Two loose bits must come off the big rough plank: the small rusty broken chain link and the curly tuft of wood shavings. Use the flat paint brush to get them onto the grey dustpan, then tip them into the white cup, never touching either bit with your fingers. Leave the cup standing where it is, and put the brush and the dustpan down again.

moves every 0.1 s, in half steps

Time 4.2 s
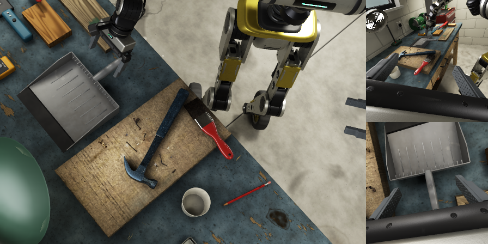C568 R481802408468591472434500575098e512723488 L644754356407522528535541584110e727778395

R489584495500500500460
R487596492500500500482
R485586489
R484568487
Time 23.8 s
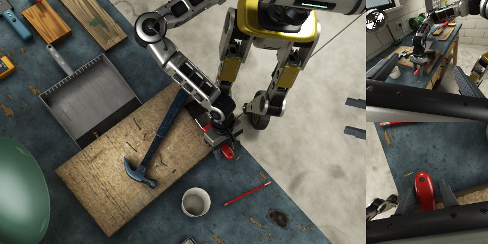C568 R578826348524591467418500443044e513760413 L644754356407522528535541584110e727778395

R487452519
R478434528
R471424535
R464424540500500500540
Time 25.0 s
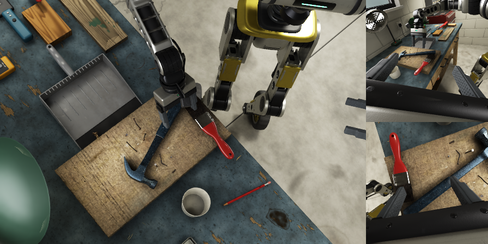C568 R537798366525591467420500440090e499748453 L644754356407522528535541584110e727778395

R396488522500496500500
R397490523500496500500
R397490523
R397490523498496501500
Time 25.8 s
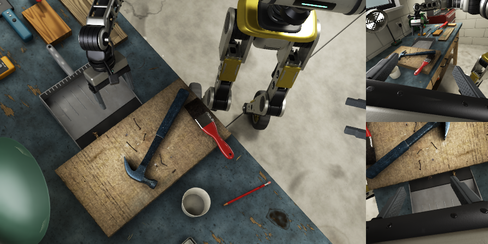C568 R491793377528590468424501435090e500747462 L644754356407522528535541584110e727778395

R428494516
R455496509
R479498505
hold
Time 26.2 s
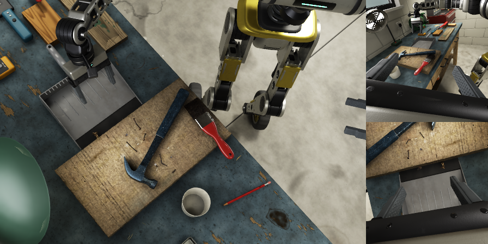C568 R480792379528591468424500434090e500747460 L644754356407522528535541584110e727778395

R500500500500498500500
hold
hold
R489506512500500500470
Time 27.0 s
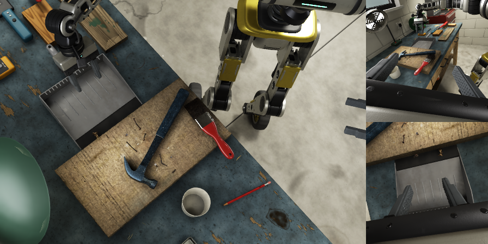C568 R471797390528591469425500434060e500747463 L644754356407522528535541584110e727778395

R429534579502500503500
R432534577
R437532574
R451526556501500502500
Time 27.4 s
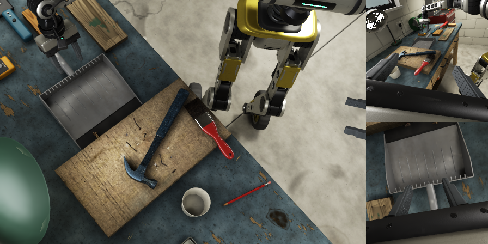C568 R456804407527591470425500434060e500747464 L644754356407522528535541584110e727778395

R468516535
R484508516
R495502506503500500500
hold
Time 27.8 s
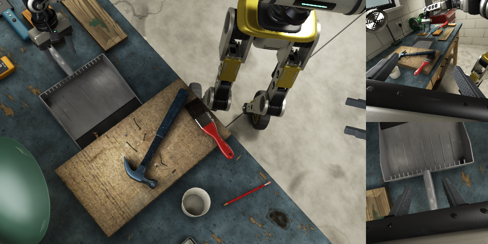C568 R451806412526592471425500433060e500748462 L644754356407522528535541584110e727778395

hold
R500522497500500500492
R502544496
R505564494
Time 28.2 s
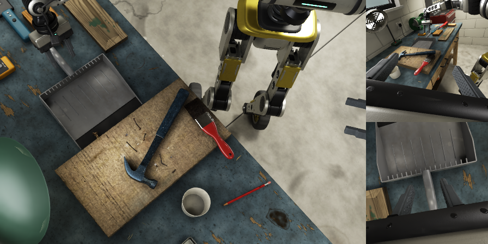C568 R451811411526592471425500433052e500748461 L644754356407522528535541584110e727778395

R509576491
R510568490
R511552488
R511536488
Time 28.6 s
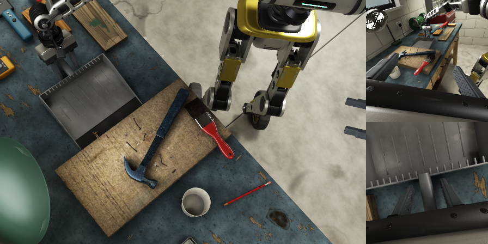C568 R454825409526592471425500433052e499750456 L644754356407522528535541584110e727778395

R509524491
R505514497
hold
hold
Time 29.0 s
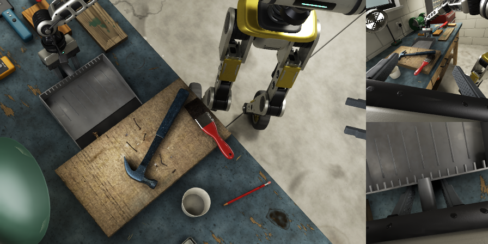C568 R455829408526592471425500434052e499751455 L644754356407522528535541584110e727778395

R500498500500500500460
R500498500500502500460
R500500500500502500460
R502500499500500500479
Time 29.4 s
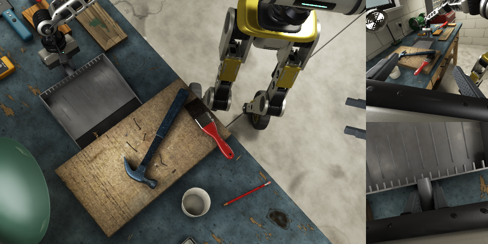C568 R455829408526592471425500434022e499751455 L644754356407522528535541584110e727778395

hold
R500498500
R501496504497500500500
R505488514494500495500
R513476522488500489500
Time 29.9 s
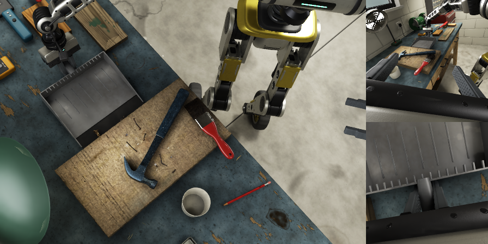C568 R455827410528591468425500434022e499750457 L644754356407522528535541584110e727778395

R522466521481500487500
R531460513477500484500e504492551 Le500500500
R535458495473500482500
R537460476469502483500
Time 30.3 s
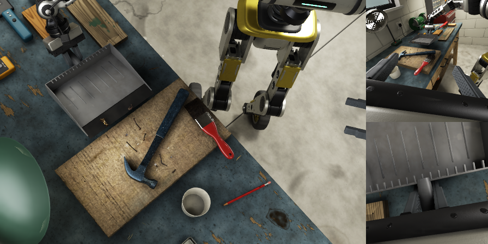C568 R462819411538580453425496434022e500748467 L644754356407522528535541584110e727778395

R539460468468502486500
R538458464466502487500
R533458460466504487500
R527458454467504491500
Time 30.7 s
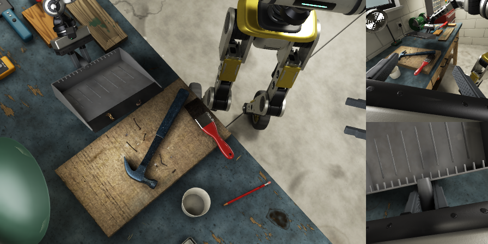C568 R470810402542562434422488438022e502748474 L644754356407522528535541584110e727778395

R513458442470506499500
R501456431472510505500
R492458423472512510500
R490458419473512514500
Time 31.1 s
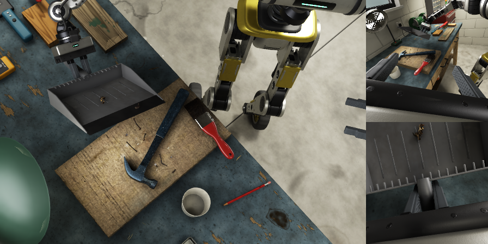C568 R469801387534549419419471449022e502749475 L644754356407522528535541584110e727778395

R494460419477510516500
R499462422481508515500
R509464425491506519500
R516466425499502523500
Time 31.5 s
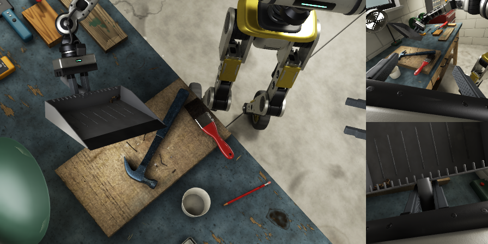C568 R470794369522545414422455456022e501749472 L644754356407522528535541584110e727778395

R523470425502500523500
R526472426504500524500
R530472425507498524500
R534472423510496525500
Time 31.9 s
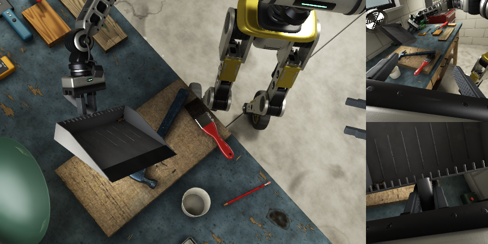C568 R476788352513554417433443452022e500748464 L644754356407522528535541584110e727778395

R538476422514494524500
R539480424518494526500
R538482422518494526500
R540484421518494526500e510496413 Le500500500
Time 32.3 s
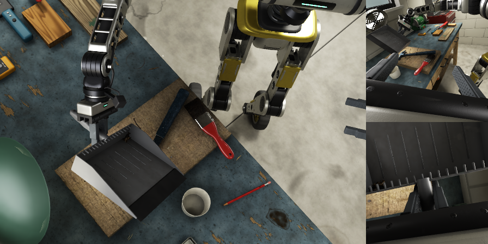C568 R485784335505568427448439440022e500749447 L644754356407522528535541584110e727778395

R542486424517494525500e516490411
R539486431514494524500e522486416
R529494448513494518500
R518494466507496510500
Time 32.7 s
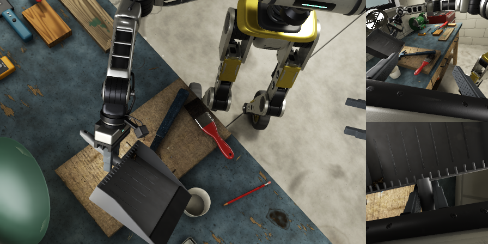C568 R492782321495576436461439431022e504746429 L644754356407522528535541584110e727779395

R508498487501498504500
R503498498
R500498500499500498500
hold
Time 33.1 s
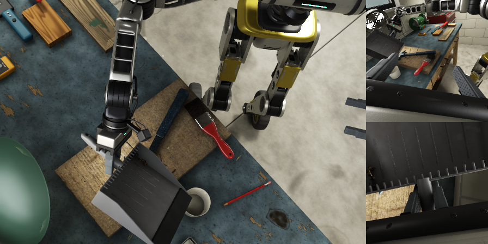C568 R493782320495577436462439430022e505746427 L644754356407522528535541584110e727778395

hold
R506496498500500503500
R511492495503500508500
R521488488509500513500
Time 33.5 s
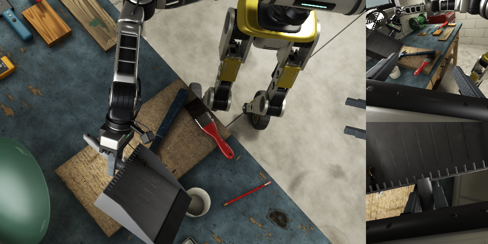C568 R494781319491578438465439429022e506745425 L644754356407522528535541584110e727779395

R527486483514500520500
R529484482512500521500
R527484483510500518500
R521486488509500513500
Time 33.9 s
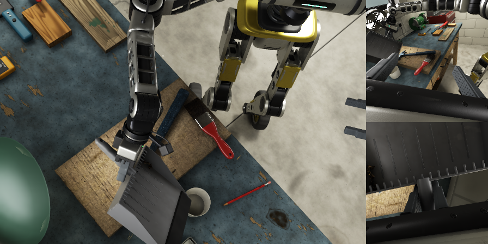C568 R500778315478581446474442423022e510742417 L644754356407522528535541584110e727779395

R518486490507500510500
R513486491505500507500
R513484491503500508500
R514484492504500509500
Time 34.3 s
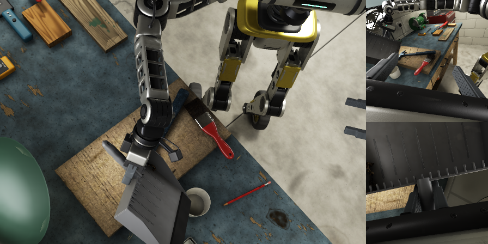C568 R503776313472582450478444420022e513740413 L644754356407522528535541584110e727778395

R514486492506500508500
R513486491505500507500
R516486491505500507500
R516486491504500509500
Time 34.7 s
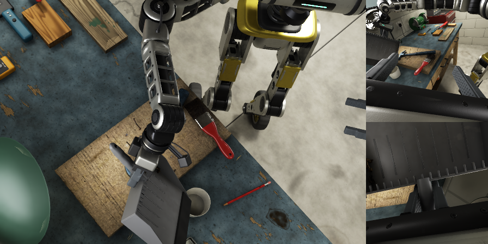C568 R506773311467582454482447417022e517737408 L644754356407522528535541584110e727779395

R515486490504500509500
R516488491505500507500
R516488491505500507500
R515488490506500508500
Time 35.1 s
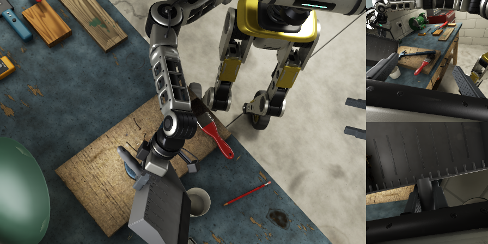C568 R509771309461582458485449415022e521735404 L644754356407522528535541584110e727779395

R516488489504500509500
R518488490504500509500
R518486490506500508500
R516486489506500508500
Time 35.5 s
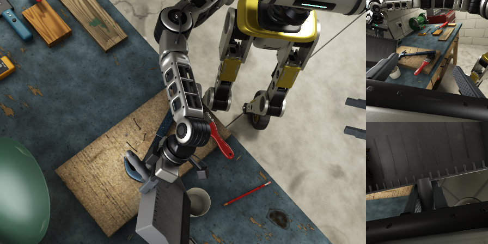C568 R513768307455581462489453413022e527733399 L644754356407522528535541584110e727778395

R516488489505500507500
R516488489503500508500
R518486490504500509500
R518486490506500508500
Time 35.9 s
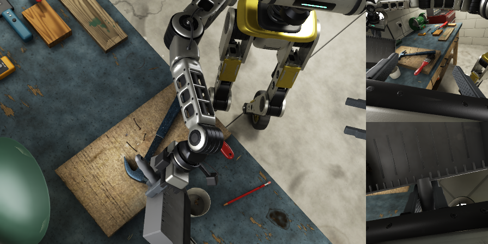C568 R517766304450579465492456411022e533732395 L644754356407522528535541584110e727778395

R518488490505500507500
R513492491503500505500
R508494494501500504500
hold
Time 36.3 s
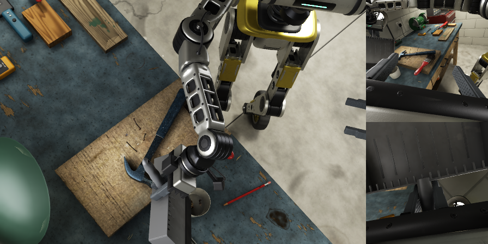C568 R519764303446578467494458410022e539731391 L644754356407522528535541584110e727778395

hold
hold
hold
hold
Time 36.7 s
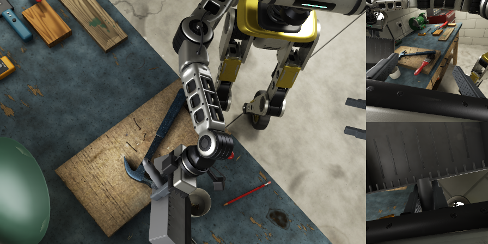C568 R519764303446578467494457410022e538731392 L644754356407522528535541584110e727779395

R500498500500500500500
hold
R503498500
R501496502
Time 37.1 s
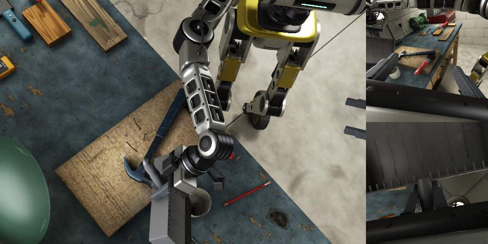C568 R519764303446578467494458410022e539731391 L644754356407522528535541584110e727779395

R499488506498504497500
R496478512497508495500
R491470529493514493500
R484470543489522491500
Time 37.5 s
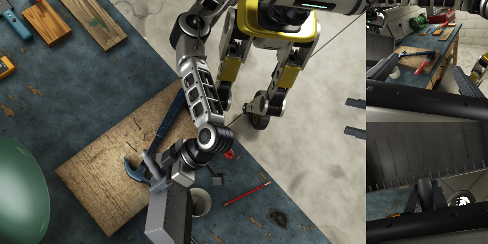C568 R517759307446579469485455412022e536729393 L644754356407522528535541584110e727779395

R472480561486528488500
R467494572486530488500
R464506577485530486500
R465514579485530486500
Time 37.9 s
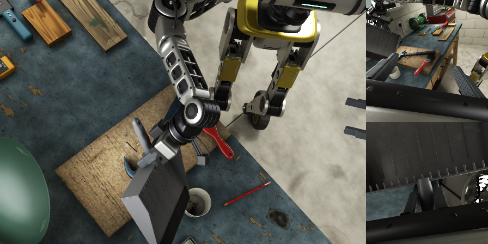C568 R510759323448580472461448424022e522729404 L644754356407522528535541584110e727779395

R466522580485532486500
R466528580487532485500
R467530579487532485500
R469530578485532486500
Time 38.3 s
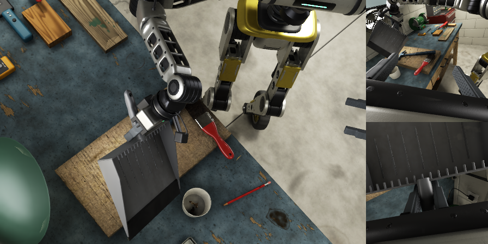C568 R503765340450583476439446442022e510734419 L644754356407522528535541584110e727779395

R471530577485532486500
R471532574485532486500
R474532572485532486500
R473532570485530486500
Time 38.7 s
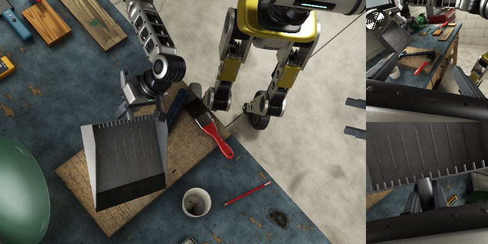C568 R497772356453585478422448465022e503740434 L644754356407522528535541584110e727779395

R473534570485530486500
R472538571485532486500
R472540571485532486500
R472540568486530488500
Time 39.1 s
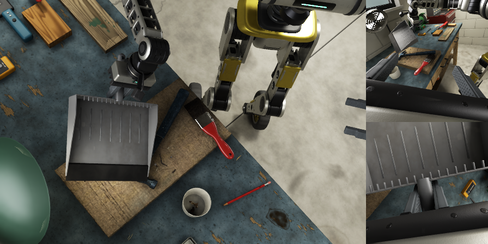C568 R490781372457588480411455491022e500746451 L644754356407522528535541584110e727779395

R473540566486530488500
R473540566484532487500
R472540564484532487500e510526574
R472540561485530486500e514530568
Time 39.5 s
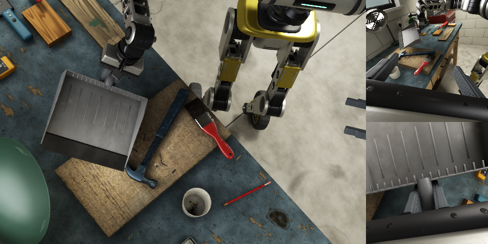C568 R484791387461590480408464517022e500751467 L644754356407522528535541584110e727779395

R473538558485530486500
R474538557485532489500
R478542552485532489500
R483544541484530487500
